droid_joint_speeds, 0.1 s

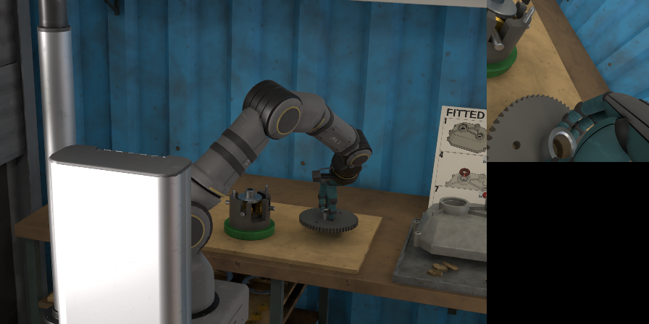R joints 51 37 26 88 26 41 -78, 536 -174 71, 0 0 -100, 87 49 0, 29, tips 13 18 105, 21 59 105, 5 60 105. Torso joints 535. Base. Camera -1179 -529 760, 90 30 -31, 32 -95 2

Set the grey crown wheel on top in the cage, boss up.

[-0.13, -0.58, 0.00, 0.32, 0.06, -0.03, 0.49, 0.82, 0.000, 0.000, 0.000, 0.000, 0.000, 0.000, 0.000, 0.000, 0.000, 0.000, 0.000, 0.000, 0.00]
